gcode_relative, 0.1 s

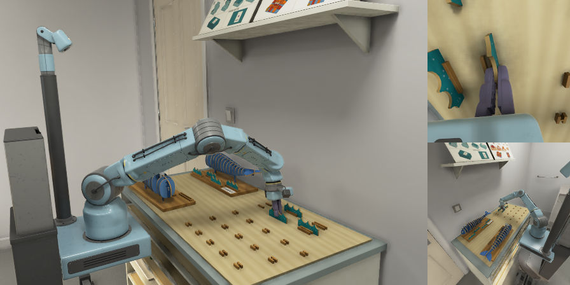R 654 -217 836, 1 -22 -98, -100 -2 -1, 5. Base. Camera -175 -1197 1362, 48 85 -19, 87 -50 -2

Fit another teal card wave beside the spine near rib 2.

G91 G1 X-0.7 Y1.2 Z10.0 A0.0 B0.0 C0.0 S0.3
